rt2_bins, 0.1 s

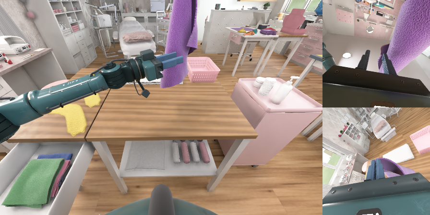R 618 -70 1383, 88 34 -34, 15 -87 -46, 3. L 547 -49 1132, 37 -92 13, 93 37 -2, 36. Base. Head 0 40. Camera 114 0 1281, 77 0 -64, 0 -100 0

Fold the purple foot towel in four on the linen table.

0 128 128 128 128 128 128 254 130 124 128 128 128 125 172 128 128 128 128 128
